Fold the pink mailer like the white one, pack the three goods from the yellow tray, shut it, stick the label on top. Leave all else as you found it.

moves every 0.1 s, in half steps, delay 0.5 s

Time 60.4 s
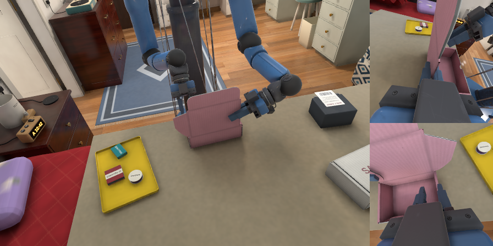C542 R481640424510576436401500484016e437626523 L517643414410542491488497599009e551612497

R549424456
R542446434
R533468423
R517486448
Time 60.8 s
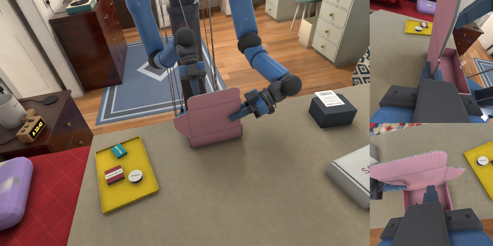C542 R491623420511575435401500484000e446623512 L517643414410542491489497599009e551612497

R504496481
R498500499497500500500
hold
L500502500
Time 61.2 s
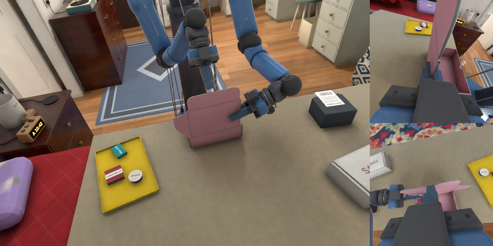C542 R503606408511575435401500483000e461613493 L517643414410542491489497599009e551612497

hold
hold
R499500502
R499498504
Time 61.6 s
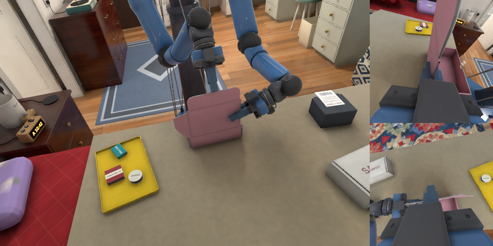C542 R504605403511574434401500483000e461612492 L517643414410542491489497599009e551612497

hold
hold
R501504498
R503524492500498500500
R504542491
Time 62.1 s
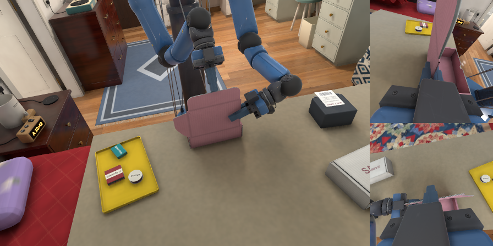C542 R504605404511574434401500483000e461612492 L517643414410542491489497599009e551612497

R497536518500498500500
R491520550
R491520557
R492530546
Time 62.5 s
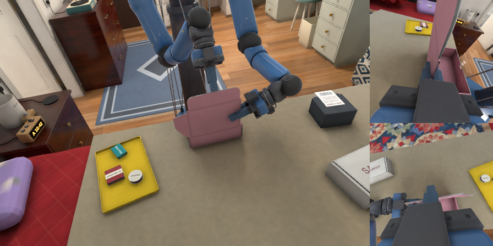C542 R504605404511574434401500483000e461613493 L517643414410542491489497599009e551612497

R494542533503500500500
R497550522
R499554512
R499556504
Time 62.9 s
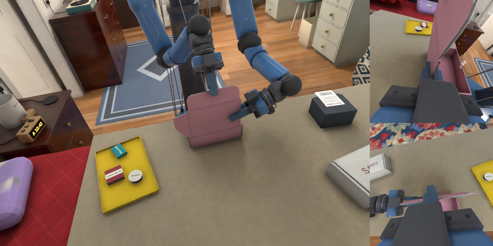C542 R503611410512574434402500482000e457617500 L516643414410542491489498599009e551612497

R498564506
R498562513
R499516512
R498466506
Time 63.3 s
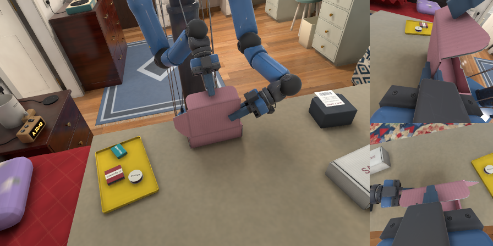C542 R502618415512574434402500482000e453620505 L516643414410542491489498599009e551612497

R500438500
R496432499500496500540
R468444517499480494540
R440462536495460489540
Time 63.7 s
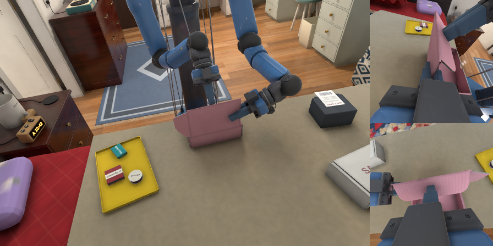C542 R502629417512574434402500482000e449622511 L517643414410542491489497599009e551612497

R427488534492448487540
R426510521493446485540
R433526504493444485532
R440534492493442485500
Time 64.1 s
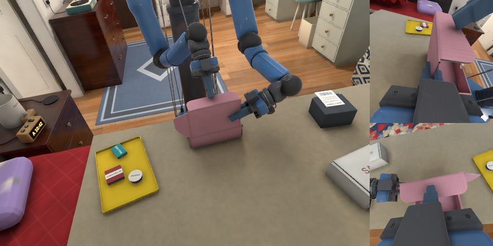C542 R501617419515574435402501478000e450622508 L517643414410542491488497599009e551612497

R443538479493442485500
R443536469492444484500
R440540460493444485500
R441542455493444485500
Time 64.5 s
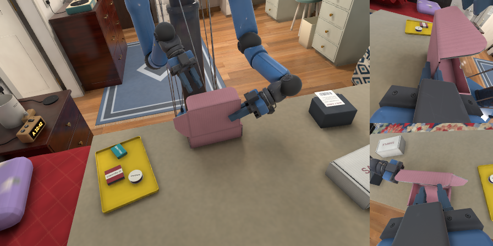C542 R485616425546568444418508443044e436625518 L516643414410542491489497599009e551612497

R451542455493448485500
R461544458494454488500
R471544458494462491500
R481540454496472492500
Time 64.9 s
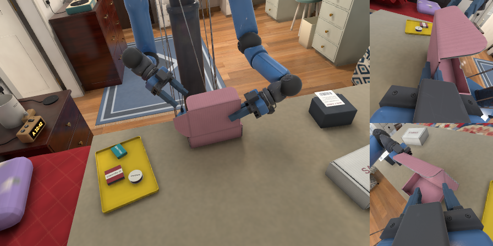C542 R473624421571560463447512416055e432625513 L517643414410542491488497599009e551612497

R485536452495480494500
R492534443496492495500
R504530419498514496500
R524522424498522499500
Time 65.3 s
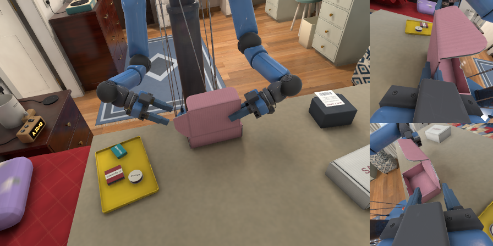C542 R461634409587548496489511401055e424615488 L517643414410542491488496599009e551612497

R557510475499508502500
R569502524499494502500
R541500556500488500500
R514498566500484500500
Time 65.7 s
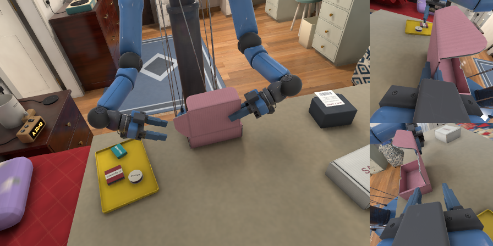C542 R459641397590543504500508400055e421602471 L517643414410542491488496599009e551612497

R512496560500484500500
R526498546501484498500
R544498531501482498500
R554500517501482498500
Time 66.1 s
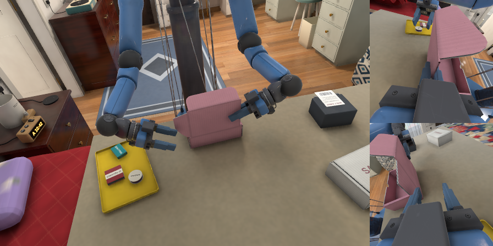C542 R470643394590543501498507400055e426605473 L517643414410542491489497599009e551612497

R555500502502484501500
R554500497502486501460
R551500504500490500460
R542500510500494500460
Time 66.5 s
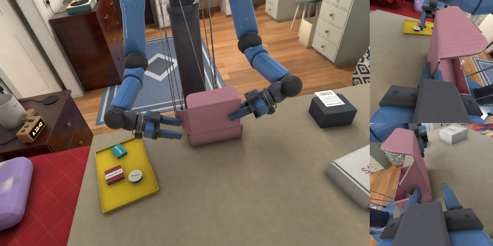C542 R474643406590543511509506401054e428609478 L516643415409542493491496600009e551611496

R521500508500496500460
R506500502500498500467
hold
hold
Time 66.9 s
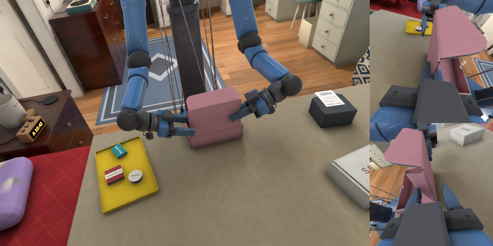C542 R485643407588543522521507403054e433605473 L517643414410542491488497599009e551612497

hold
R500500497500502500500
R500500497
hold
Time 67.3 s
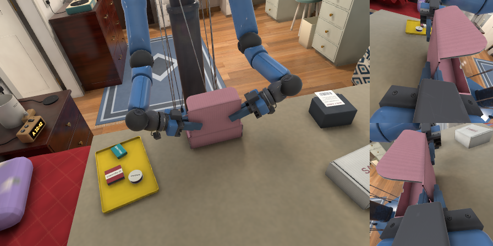C542 R489643408587543525524507403015e435605473 L517643414410542490488497599009e551612497

hold
R500500497500504500540 L499502502500500500540
R500500497502504501540 L499502502500500500540
R500500497502502501540 L499502502500500500540
R500500497502502501540 L499502502498500499540
